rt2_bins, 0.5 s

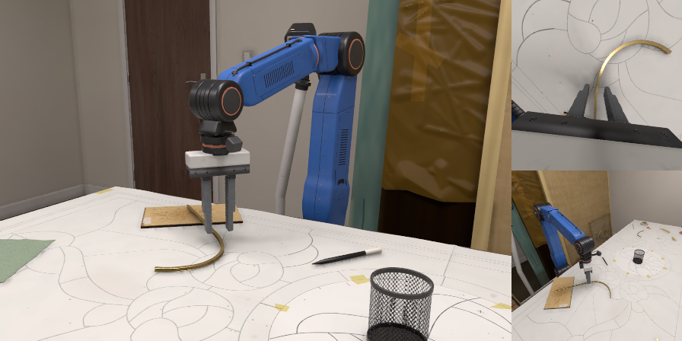R 192 -475 36, 0 1 -100, -66 -75 0, 36. Camera 725 -1265 379, -47 85 -22, 87 49 0

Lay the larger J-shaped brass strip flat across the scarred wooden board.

0 127 127 119 128 128 128 184
